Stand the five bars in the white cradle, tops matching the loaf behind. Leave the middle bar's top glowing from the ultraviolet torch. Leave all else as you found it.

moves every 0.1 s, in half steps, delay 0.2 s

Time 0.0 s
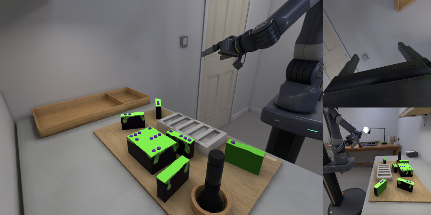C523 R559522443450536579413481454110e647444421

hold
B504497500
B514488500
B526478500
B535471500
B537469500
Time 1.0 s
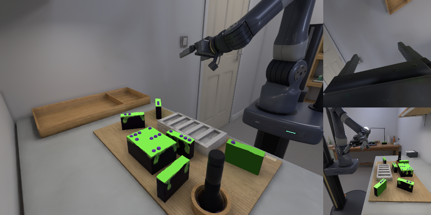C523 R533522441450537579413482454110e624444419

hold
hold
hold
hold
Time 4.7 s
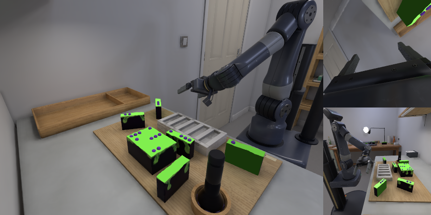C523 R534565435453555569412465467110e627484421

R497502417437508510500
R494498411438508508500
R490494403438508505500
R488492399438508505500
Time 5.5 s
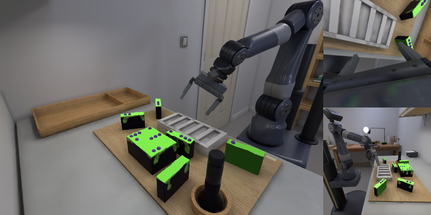C523 R532564396451587505416451525110e635484424

R463494396438516491500
R459498405442518489500
R457500421449520489500
R462500439458518490500
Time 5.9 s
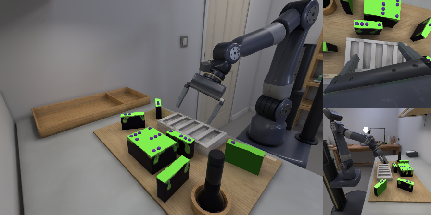C523 R526563373452583470419472552110e627484421

R471502461470514494500
R483502479483508496500
R492502490492504497500
hold
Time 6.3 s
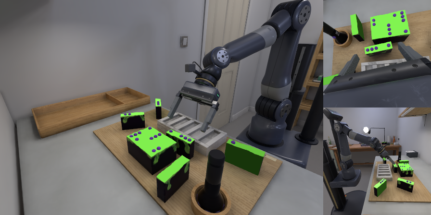C523 R518563359452574452427497568110e618485417

hold
R500500503
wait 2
R502500501
hold
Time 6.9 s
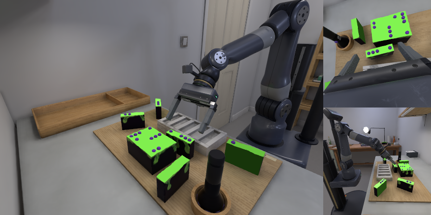C523 R517563358453573451428500569110e616485417

R502500501
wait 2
R497516498
R492534494
R487548491
R485554490500502500491
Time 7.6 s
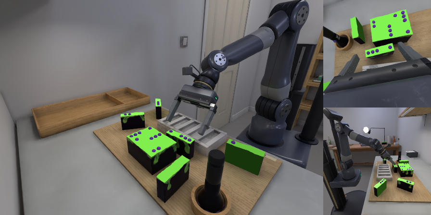C523 R517565358453573451428500569110e616485416

R488550489
R493540493
R497522498
hold
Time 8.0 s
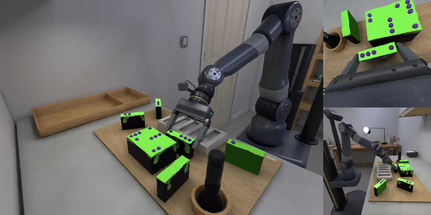C523 R514576355452573451429500570101e608487413

hold
R500498500500500500487
hold
hold
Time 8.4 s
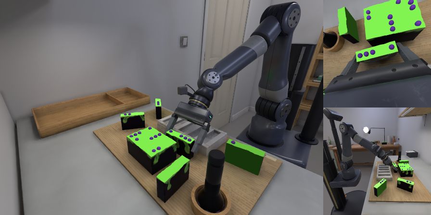C523 R514578355452573451429500570101e606487412

hold
hold
R502500501500500500493
R502500501500500500504
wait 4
R500488503500502500500
R500472507500508500500
R496448519500520500500
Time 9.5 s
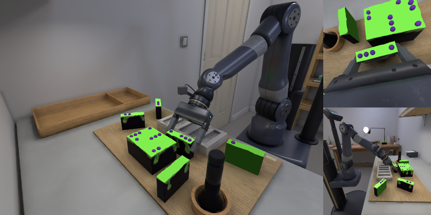C523 R514578355452573451429500570093e606487412

R495436531500532500500
R495446543500544500500
R494464550500552500500
R494478554500556500500
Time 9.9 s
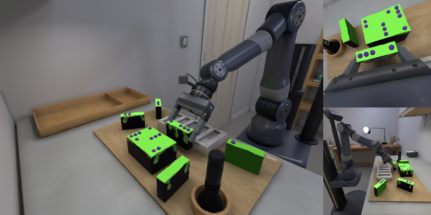C523 R513569359446573459439500579093e613486415

R494490557500558500500
R494498557500560500500
R495500563499564502500
R496500565499566502500
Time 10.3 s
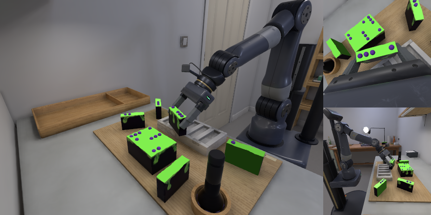C523 R512563370434573483475500597093e618485416

R499502565500566500500
R501502564500566500500
R503502566500568500500
R504502561500564500500
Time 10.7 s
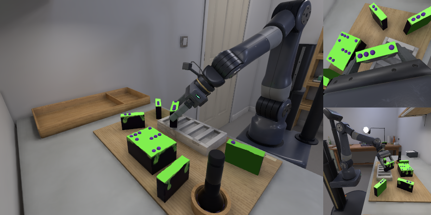C523 R511563384433573516523500597093e616485414

R504504554501556498500
R505508542501546498500
R504514525500528500500
R504514512502514501500
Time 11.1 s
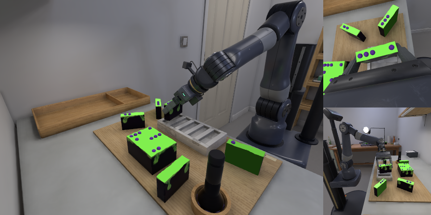C523 R511564397448573545565500576093e609487410

R501508506
hold
hold
hold
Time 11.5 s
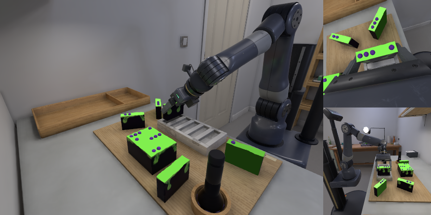C523 R511566400454572552575500566093e605488408

R500502500
R498506499498502499500
R497508498
R498510499
R500510500
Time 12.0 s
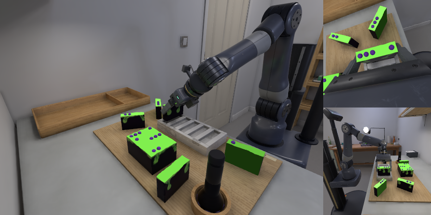C523 R511567400455572552576500566093e604488408

R502508501
R502508501
R500510500
R500510500
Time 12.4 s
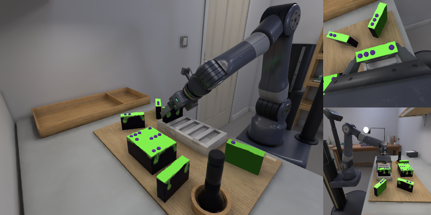C523 R511570400455573552576500565093e603489407

R502508501
R502506501
hold
R502498501
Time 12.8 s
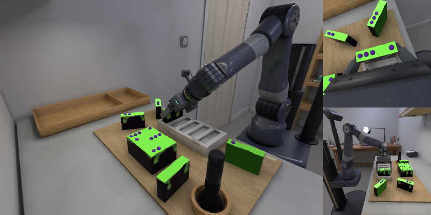C523 R511571400455572552576500565093e602489407

hold
hold
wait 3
R502500501500500500517
hold
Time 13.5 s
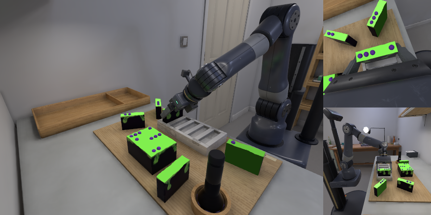C523 R511571400455573552576500565093e602489407

hold
hold
hold
hold
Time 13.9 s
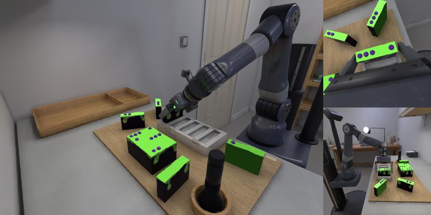C523 R511571400455573552576500565110e602489407

R500486500
R500470500
R500448503500502500500
R499430509500506500500
R490436522500516500500
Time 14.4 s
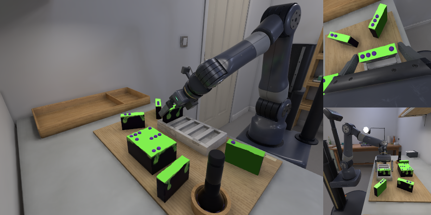C523 R511567399455573552576500565110e603489407

R478458538500528500460
R463492557500544500460
R456522569500558500460
R455536571500558500460
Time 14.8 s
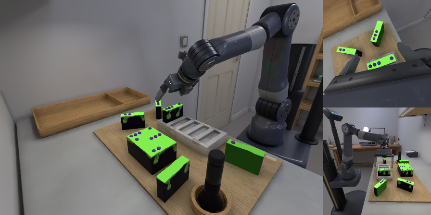C523 R507555406464573559586500552103e603489408

R461534563502552501460
R473524545502538501500
R485514529500524500500
R495506514
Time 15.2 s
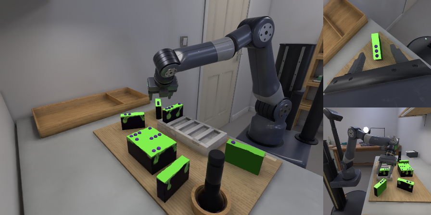C523 R498563420491573568599500513067e583498406

R499502504
hold
hold
hold
R501512506
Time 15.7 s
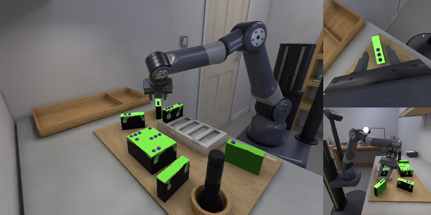C523 R497564422496573569600500506049e578501406

R501528513
R501542520502502501500
R502548521502502501484
R501546520
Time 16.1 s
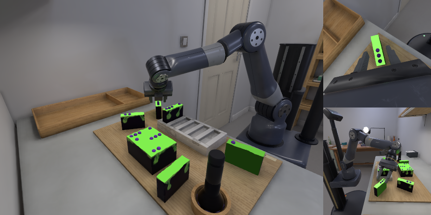C523 R496568424496573569600500505049e577501407

R501534516
R501518508
hold
hold
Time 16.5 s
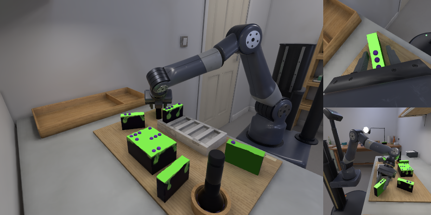C523 R497578428496572569600500505049e575503408

R502498501500500500475
hold
hold
hold
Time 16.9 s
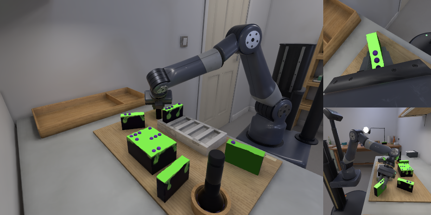C523 R497578428496572569600500505025e575503408

hold
R502498501500500500494
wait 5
R501498498
hold
hold
hold
R502486501500498500500
R503470500500496500500
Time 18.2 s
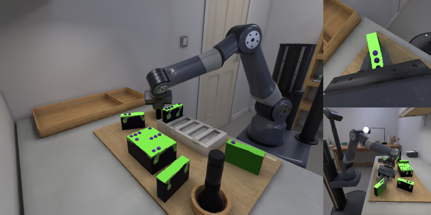C523 R497578428497572569600500505025e575503408

R506444492500486500500
R510422482500474500500
R517408473500458500500
R521406466500446500500
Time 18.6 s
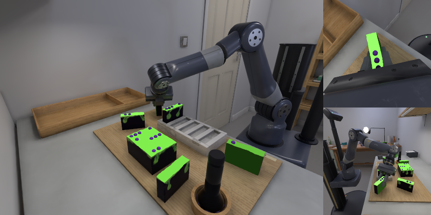C523 R497571427493572569599500510025e578500408

R523420460499440502500
R524440456500436500500
R523466453502436501500
R523486453500434500500
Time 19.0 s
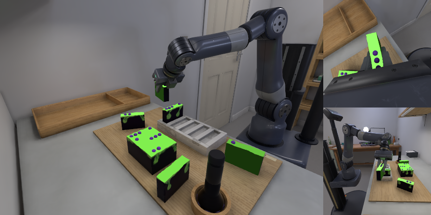C523 R501552420467572561588500547025e598490411

R525496454500436500500
R526500452500436500500
R528502449500434500500
R528500449498434499500
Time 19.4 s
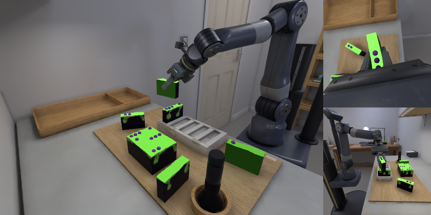C523 R506548409442572538555500583025e616485417

R530498450498434499500
R531500449500434500500
R534506448501434498500
R533514450501436498500
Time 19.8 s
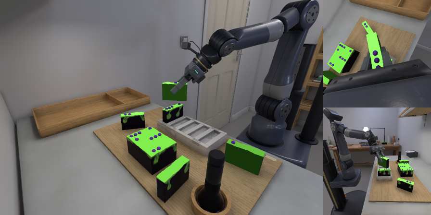C523 R512548398431572506509500600025e630484422

R533532450500436500500
R533550452500438500500
R528560461500448500500
R521562471498462499500
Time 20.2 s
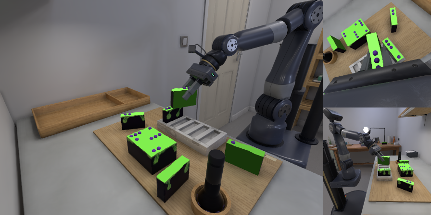C523 R520552387437573473461499592025e635484424

R511548484498478499500
R506528495500490500500
R503512500
hold
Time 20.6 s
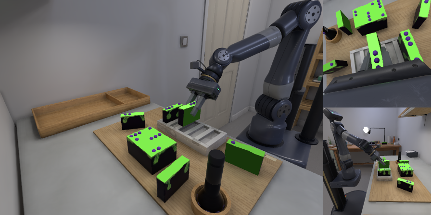C523 R525564380447572456436500577025e630484422

hold
hold
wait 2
R497500500
hold
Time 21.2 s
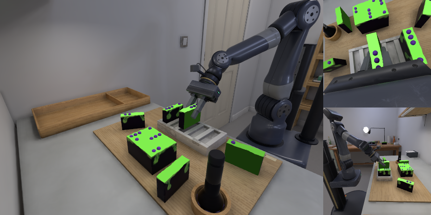C523 R525566380448573455435500576025e629484422

R500500500
hold
hold
hold
R500504503
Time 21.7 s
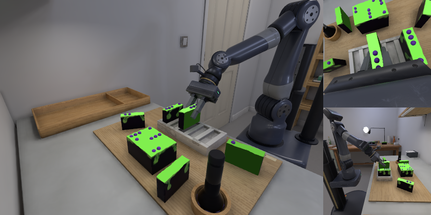C523 R525566380448573455435500576025e629484422

R500508503
R502510501
R500510500
R500510500
R500510500
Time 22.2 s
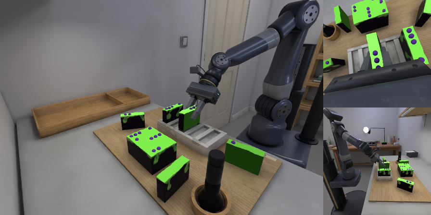C523 R525568380448573455435500576025e628484422

R502508501
R499508502
R499510502
R500510500
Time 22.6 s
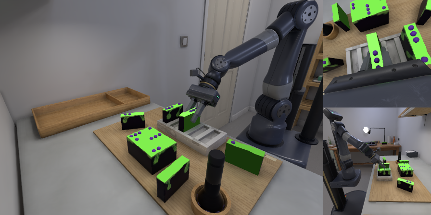C523 R525570380448573455435500576025e627484421

R502506501
R500500500
R500500500500500500500
hold
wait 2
